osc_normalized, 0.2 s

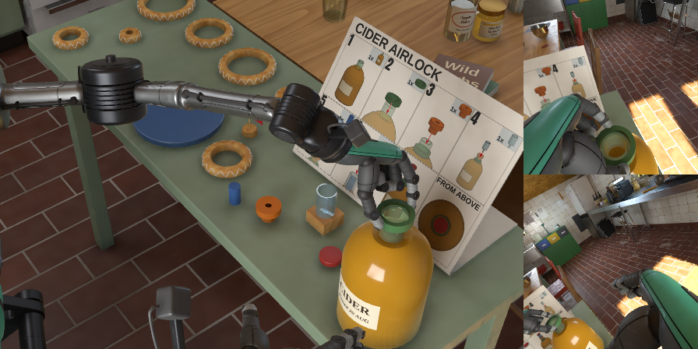R 481 -377 382, 51 74 -44, 82 -57 0, 96, tips 15 -12 123, 21 106 124, 4 106 125, -13 107 122, -28 104 102. L 709 -137 251, 17 -45 -88, -94 -34 -1, 32, tips 15 -15 124, 15 -79 125, 6 -45 63, -10 -43 56, -22 -42 51. Camera 306 -824 1061, 20 69 -69, 96 -29 0

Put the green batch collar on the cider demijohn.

[0.000, 0.000, 0.000, 0.000, 0.000, 0.000, -1.00, 0.000, 0.000, 0.000, 0.000, 0.000, 0.000, 0.000, 0.000, 0.000, 0.000, 0.000, 0.000, 0.000, 0.000, 0.000, 0.000, -0.001, -0.063, 0.000, 0.000, 0.000, 0.66, 0.000, 0.000, 0.000, 0.000, 0.000, 0.000, 0.000, 0.000, 0.000, 0.000, 0.000, 0.000, 0.000, 0.000, 0.000]
